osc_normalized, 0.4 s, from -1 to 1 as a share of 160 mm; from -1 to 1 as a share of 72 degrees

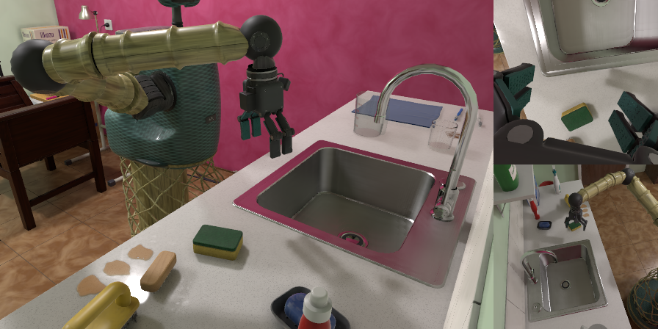R 716 -407 1097, 6 5 -100, 91 -41 3, 112. Camera 1120 -1051 1429, -52 73 -45, 81 58 1

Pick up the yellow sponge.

[0.003, -0.573, -0.328, -0.002, 0.031, -0.353, -1.00]
